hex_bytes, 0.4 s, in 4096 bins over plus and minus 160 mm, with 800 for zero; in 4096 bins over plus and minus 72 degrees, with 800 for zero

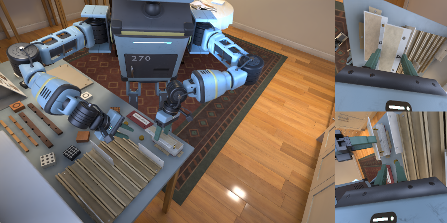R -107 642 494, 61 74 27, -50 63 -60, 24. L 30 670 514, -21 94 -27, -59 -34 -73, 57. Base. Camera 767, 6 71 70, 100 -8 0

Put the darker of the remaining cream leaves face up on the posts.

563B2561F55D77C759C7688F6518739D980580388F800800800
